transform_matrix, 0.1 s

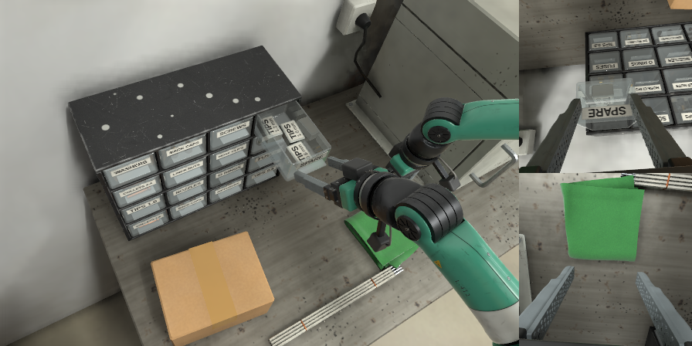R 335 26 982, 0 0 -100, 0 100 0, 80. L 391 220 1123, 75 0 -66, 0 100 0, 62. Base. Camera 151 547 1692, 41 -34 -84, -49 -87 11
right matrix: -1.000 0.000 0.000 0.335 0.000 1.000 0.000 0.026 0.000 0.000 -1.000 0.982; gripper: 0.080
left matrix: -0.656 0.003 0.754 0.391 0.001 1.000 -0.003 0.220 -0.754 -0.002 -0.656 1.123; gripper: 0.062
base: 0.000 0.000 0.000

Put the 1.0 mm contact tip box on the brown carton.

left matrix: -0.598 0.003 0.802 0.388 0.003 1.000 -0.002 0.219 -0.802 0.002 -0.598 1.159
